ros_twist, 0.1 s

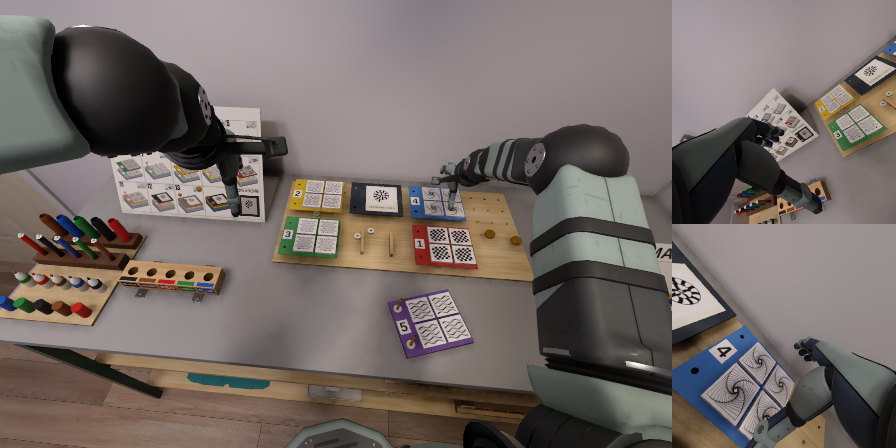R 644 -437 873, 1 0 -100, 95 -30 0, 81, tips 13 -31 89, 18 110 89, 3 110 91, -10 110 89. L 476 60 1153, 0 0 -100, -100 0 0, 81, tips 13 10 103, 18 -89 104, 3 -89 105, -11 -90 102. Base. Camera 130 -18 1457, 62 -13 -77, -21 -98 0

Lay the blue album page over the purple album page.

right_twist: {linear: {x: 0.015, y: 0.027, z: -0.089}, angular: {x: 0.00, y: 0.00, z: 0.00}}
right_gripper: {position: 0.081}
right_thumb: {thumb_x: -0.003, thumb_y: 0.027, thumb_z: 0.025}
right_index: {index_x: 0.004, index_y: -0.033, index_z: 0.027}
right_middle: {middle_x: 0.001, middle_y: -0.022, middle_z: 0.014}
right_ring: {ring_x: 0.000, ring_y: 0.000, ring_z: 0.000}
left_twist: {linear: {x: 0.000, y: 0.000, z: 0.000}, angular: {x: 0.00, y: 0.00, z: 0.00}}
left_gripper: {position: 0.081}
left_thumb: {thumb_x: 0.000, thumb_y: 0.000, thumb_z: 0.000}
left_index: {index_x: 0.000, index_y: 0.000, index_z: 0.000}
left_middle: {middle_x: 0.000, middle_y: 0.000, middle_z: 0.000}
left_ring: {ring_x: 0.000, ring_y: 0.000, ring_z: 0.000}
cmd_vel: {linear: {x: 0.000, y: 0.000}, angular: {z: 0.00}}
